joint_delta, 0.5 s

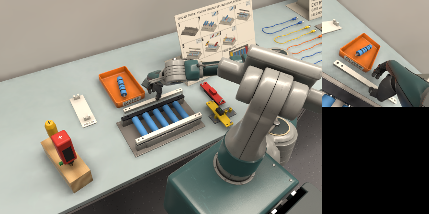R joints 80 59 -92 114 45 -69 73, 550 -201 45, 0 0 -100, 99 -15 0, 30, tips 15 25 124, 24 69 126, 6 70 125, -10 40 66, -22 39 60. Torso joints 681. Base. Camera -61 294 865, 50 -43 -75, -61 -79 6

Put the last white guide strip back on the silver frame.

R484492474487468526522499t500500500i500499500m500499500r500500500l500500500 T501 B500500500
